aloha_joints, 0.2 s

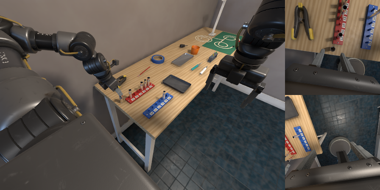R joints 134 -17 -128 75 -47 53 -172, 521 68 267, 0 0 -100, 0 -100 0, 110. L joints 13 101 -22 133 -60 -10 125, 368 500 104, 34 -2 -94, -6 -100 0, 50. Torso joints 724. Camera 108 57 572, 50 49 -71, 70 -72 0
[0.234, 1.768, -0.386, 2.321, -1.050, -0.168, 2.188, 0.45, 2.337, -0.290, -2.238, 1.310, -0.824, 0.923, -3.004, 1.00, 0.724]

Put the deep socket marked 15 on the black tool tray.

[0.224, 1.752, -0.377, 2.313, -1.058, -0.177, 2.183, 0.45, 2.337, -0.290, -2.239, 1.310, -0.824, 0.923, -3.005, 1.00, 0.724]
